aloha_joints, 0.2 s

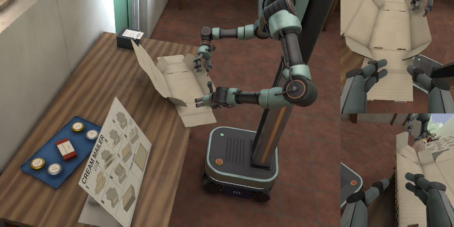R joints -9 0 88 63 -89 -54, 338 -27 830, -6 89 -45, 72 36 60, 33, tips 0 -26 145, 12 24 147, -12 25 147. L joints -44 57 117 86 -37 21, 297 269 866, 30 -60 -74, -90 -44 0, 40, tips 0 29 145, 12 -29 147, -12 -28 147. Torso joints 797. Base. Camera 292 1480 1944, 10 -71 -70, -98 -19 5
[-0.767, 0.995, 2.040, 1.508, -0.648, 0.373, 0.32, 0.000, 0.029, 0.145, 0.012, -0.029, 0.147, -0.012, -0.028, 0.147, -0.162, -0.005, 1.544, 1.091, -1.547, -0.934, 0.26, 0.000, -0.026, 0.145, 0.012, 0.024, 0.147, -0.012, 0.025, 0.147, 0.797, 0.000, 0.000, 0.000]

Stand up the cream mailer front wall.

[-0.767, 0.995, 2.039, 1.509, -0.648, 0.373, 0.32, 0.000, 0.029, 0.145, 0.012, -0.028, 0.147, -0.012, -0.028, 0.147, -0.162, -0.005, 1.544, 1.091, -1.547, -0.934, 0.19, 0.000, -0.021, 0.145, 0.012, 0.018, 0.147, -0.012, 0.020, 0.147, 0.797, 0.000, 0.000, 0.000]
